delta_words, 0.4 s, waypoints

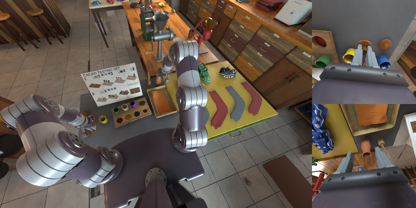R 58 653 627, -10 94 33, -96 0 -28, 65. L -455 743 217, -1 100 1, -96 -1 -29, 15. Base. Camera 843, 0 87 49, 100 0 0

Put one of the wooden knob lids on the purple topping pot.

R away 1 L right 120 up 16 away 106 tipaway 0 close 2 B500500500
